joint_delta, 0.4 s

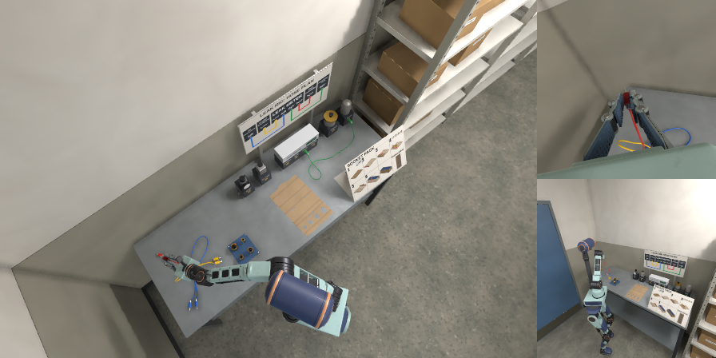R joints -83 31 23 91 -99 23 99, -34 760 1215, 9 87 -48, 99 -11 -1, 14. Torso joints 428. Base. Camera -80 149 2737, 35 16 -92, 30 -95 -6

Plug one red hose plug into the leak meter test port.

R560407548473696482278486
